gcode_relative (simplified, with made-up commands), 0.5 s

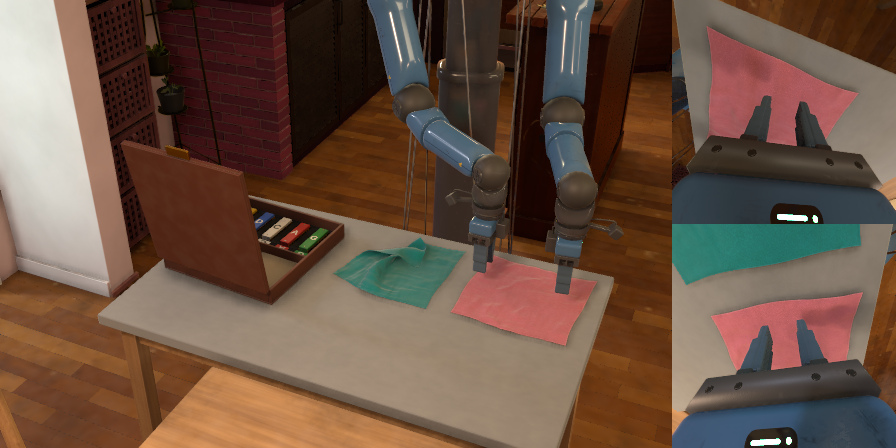R 466 68 847, 0 -1 -100, -95 30 0, 36. L 525 238 850, 0 0 -100, 99 -13 0, 36. Base. Camera 2028 47 1875, -84 -17 -52, -18 98 -2

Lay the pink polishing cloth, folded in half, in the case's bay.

T1 G91 G1 X0.3 Y0.7 Z0.2
T2 G91 G1 X1.9 Y26.8 Z-2.1 A0.1 B-0.1 C-9.1 S36.0
